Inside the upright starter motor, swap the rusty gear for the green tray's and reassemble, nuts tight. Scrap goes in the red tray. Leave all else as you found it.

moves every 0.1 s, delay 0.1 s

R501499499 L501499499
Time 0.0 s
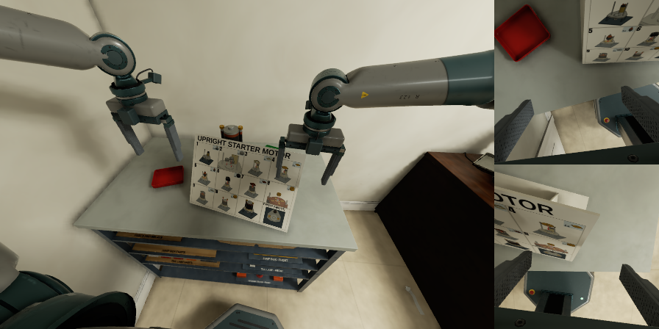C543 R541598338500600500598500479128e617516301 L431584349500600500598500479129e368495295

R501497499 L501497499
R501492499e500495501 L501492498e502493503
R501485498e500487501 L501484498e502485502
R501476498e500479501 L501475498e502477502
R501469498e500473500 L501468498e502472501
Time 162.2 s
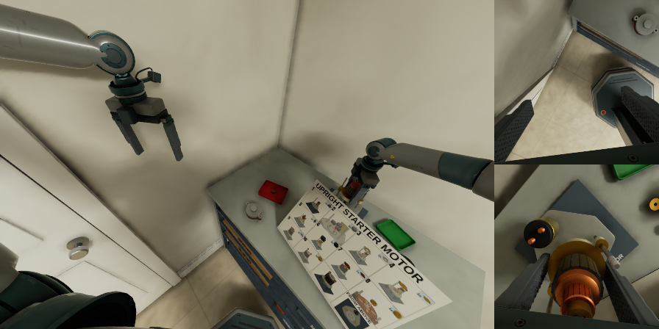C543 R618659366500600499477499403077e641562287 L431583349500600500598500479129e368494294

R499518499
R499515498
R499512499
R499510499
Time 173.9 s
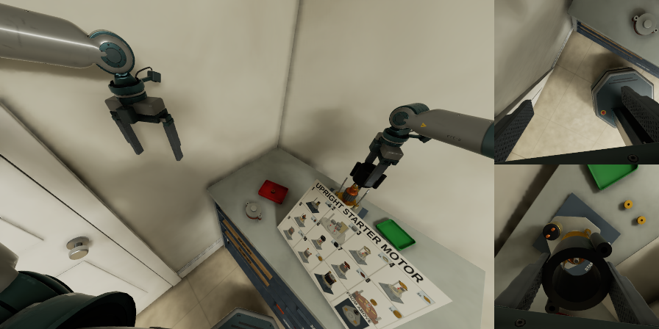C543 R621626365500600500467500405078e644547283 L431583349500600500598500479129e368494294

R489506502
R492509501
R497511499
R499512498
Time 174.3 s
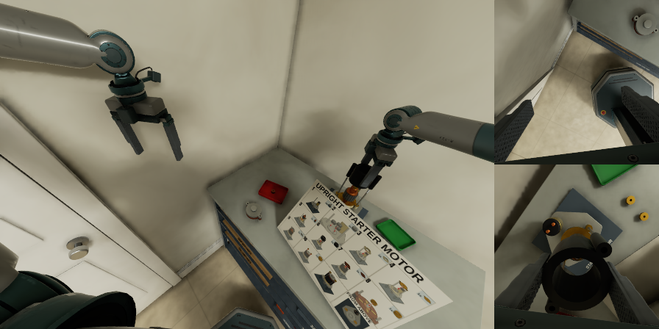C543 R618629366500600500467500405078e643548285 L431583349500600500598500479129e368494294

R500512498
R500511498
R499511499
R499508499
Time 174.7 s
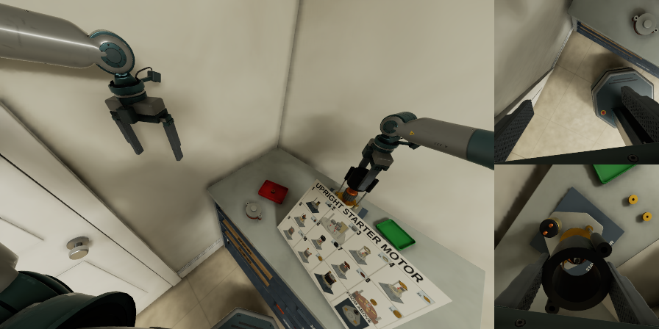C543 R618634366500600500467500406078e643551285 L431583349500600500598500479129e368494295

hold
hold
hold
hold
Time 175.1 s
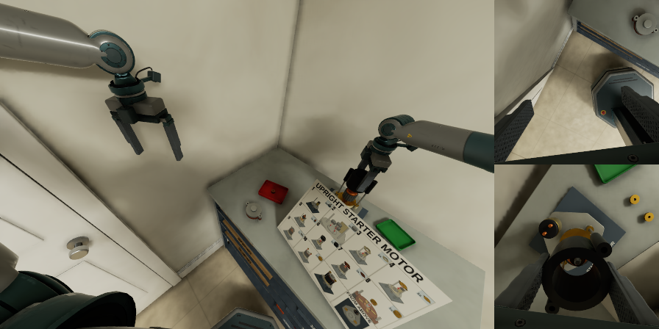C543 R618636366500600500467500405078e643552286 L431583349500600500598500479129e368494295

hold
R499497499
R499496499
R499495498
hold
R500497498
R500499498
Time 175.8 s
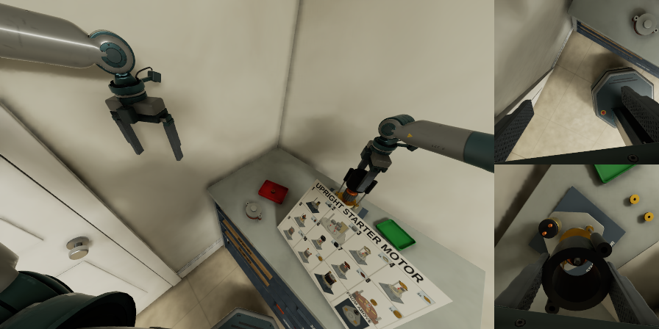C543 R618635366500600500467500405078e643552285 L431583349500600500598500479129e368494294

hold
hold
hold
hold
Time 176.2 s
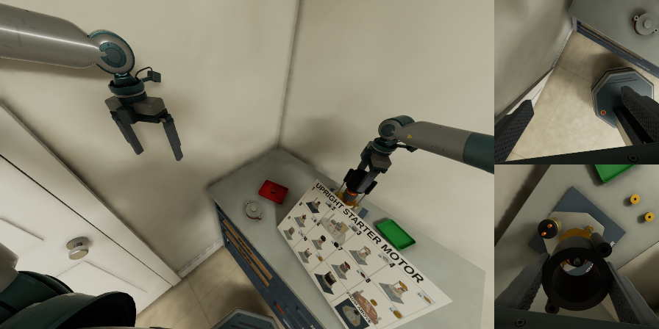C543 R618636366500600500467500405078e643552285 L431583349500600500598500479129e368494294

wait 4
R499503498
R499511498
R499518498
R499519498
R499516498
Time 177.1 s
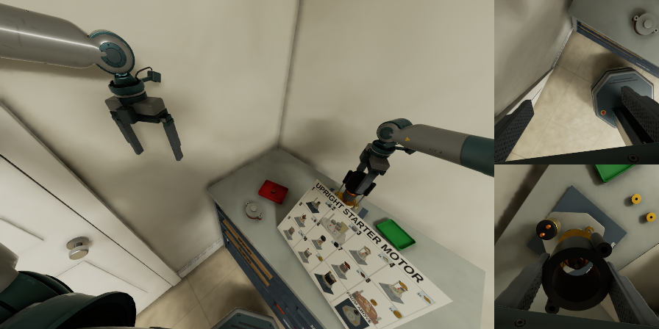C543 R618640366500600500467500406078e643554285 L431583349500600500598500479129e368494294

R499511498
R499506498
hold
hold
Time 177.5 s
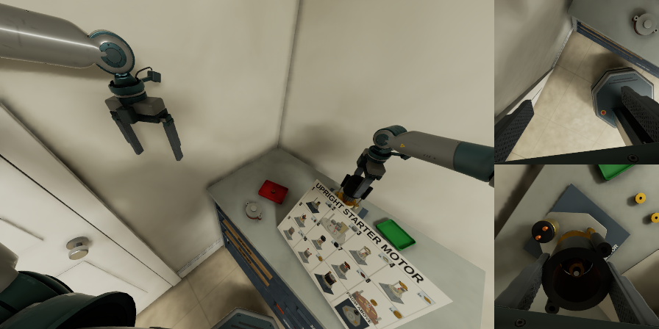C543 R618645365500600500467500405078e642557286 L431583349500600500598500479129e368494294

hold
hold
R499506499
R499515499
R499521498
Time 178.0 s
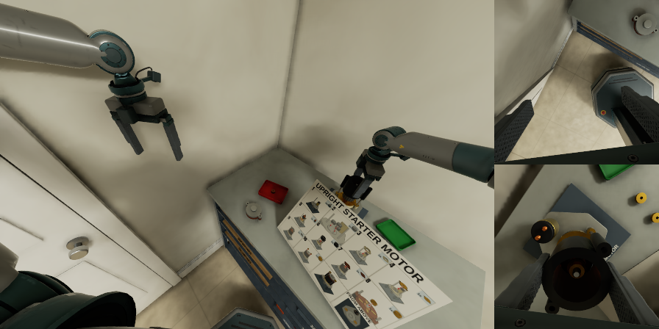C543 R618646366500600500467500405078e642557286 L431583349500600500598500479129e368494294

R500521498
R500518498
R500516498e495508505
R499513498e495507505
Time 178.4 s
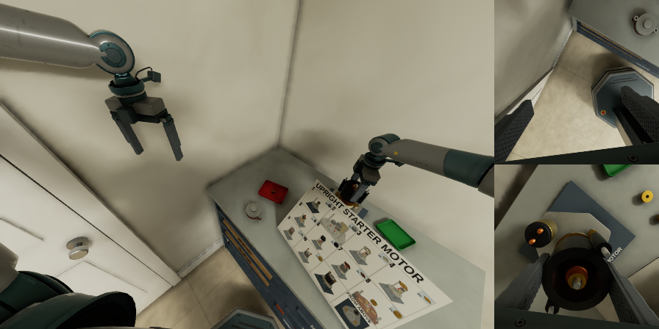C543 R618654365500600500467500405078e641561287 L431583349500600500598500479129e368494294

R499511498e495506505
R499506498e495505506
Re496503505
hold
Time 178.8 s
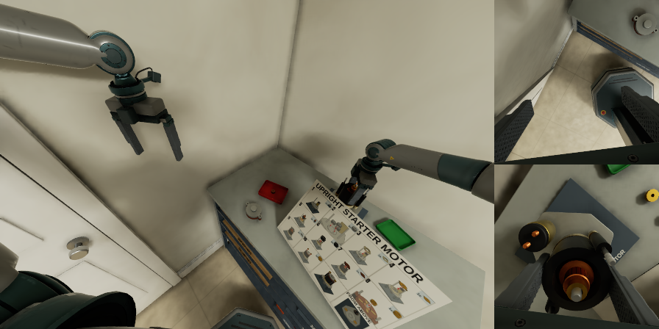C543 R618659366500600500467500405078e641564287 L431583349500600500598500479129e368494294

hold
hold
R500496499
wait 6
R499496498
R499496498500500500510
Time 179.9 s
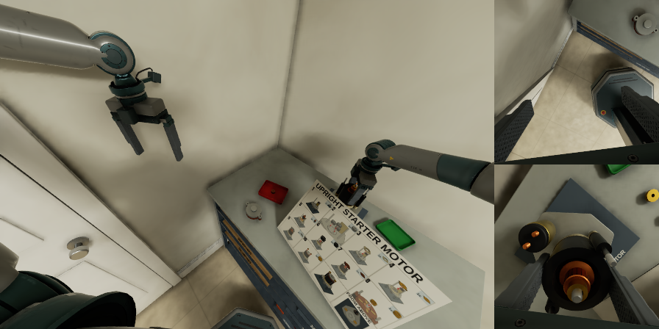C543 R618659366500600500467500405078e641564287 L431583349500600500598500479129e368495295

R499499498
hold
hold
hold
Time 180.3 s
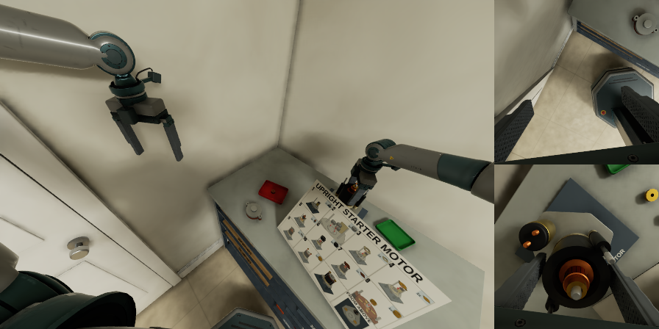C543 R618658366500600500467500405088e641564288 L431583349500600500598500479129e368495295

hold
hold
hold
R500487498
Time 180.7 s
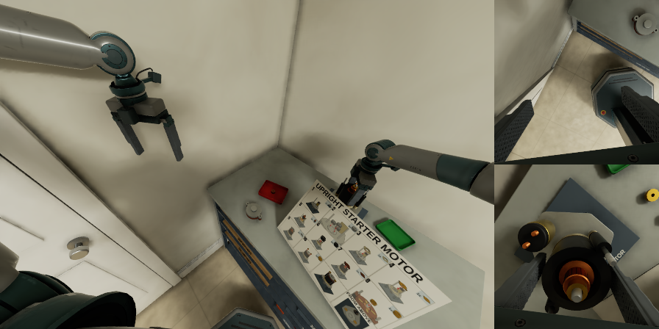C543 R618659366500600500467500405088e641564288 L431583349500600500598500479129e368495295

R500475499
R500460499
R500452499
R500447499
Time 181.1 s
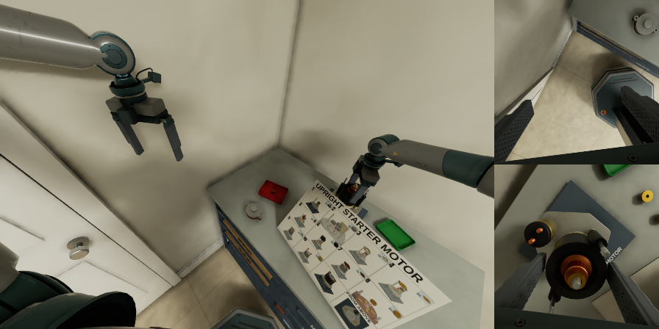C543 R618652366500600500467500405088e641561287 L431583349500600500598500479129e368495295

R499446499
R493449502500499500500
R484455507500499500504
R467469517500498500500
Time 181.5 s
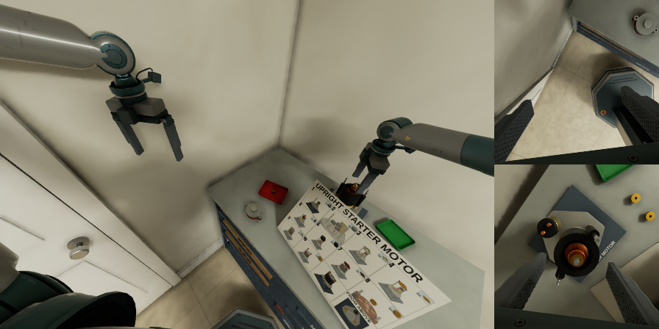C543 R617636366500600500468500405089e643554286 L431583349500600500598500479129e368495295

R452484526500497500500e468493536
R440496531500496500500e460497542
R433502532500495500500
R430508528500496500500
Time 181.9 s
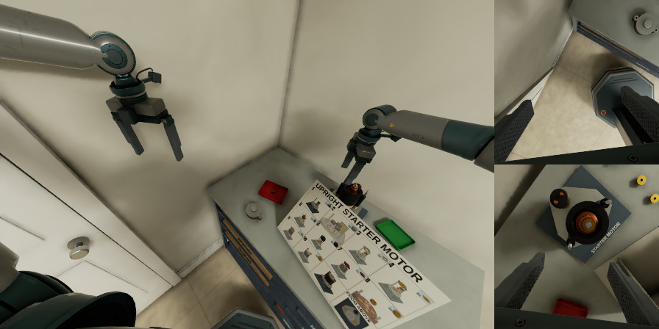C543 R603631374500600500471500404092e636550294 L431583349500600500598500479129e368495295

R430514523500496500500
R430519517500496500500
R430523512501496500500
R429526506501495500500
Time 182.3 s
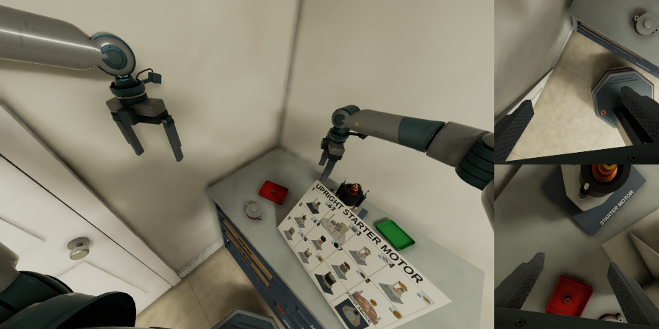C543 R582635382500600499475499403092e622552306 L431584349500600500598500479129e368495295

R429528502501495500500
R430528497500495500500
R431529493500496500500
R432530488501496501500
